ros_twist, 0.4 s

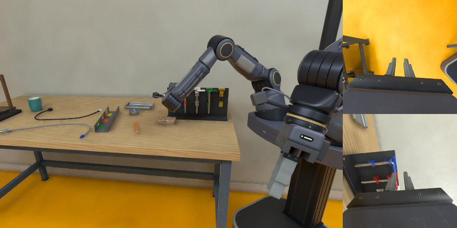R 437 -460 1043, -56 -83 0, 0 0 100, 21. L 659 334 1061, 42 3 -91, -70 -63 -34, 21. Base. Camera 968 535 1335, -42 -84 -36, -89 46 -3

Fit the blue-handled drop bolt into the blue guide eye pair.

right_twist: {linear: {x: 0.008, y: 0.014, z: 0.015}, angular: {x: 0.00, y: 0.00, z: 0.00}}
right_gripper: {position: 0.021}
left_twist: {linear: {x: 0.000, y: -0.001, z: 0.000}, angular: {x: 0.00, y: 0.00, z: 0.00}}
left_gripper: {position: 0.021}
cmd_vel: {linear: {x: 0.000, y: 0.000}, angular: {z: 0.000}}
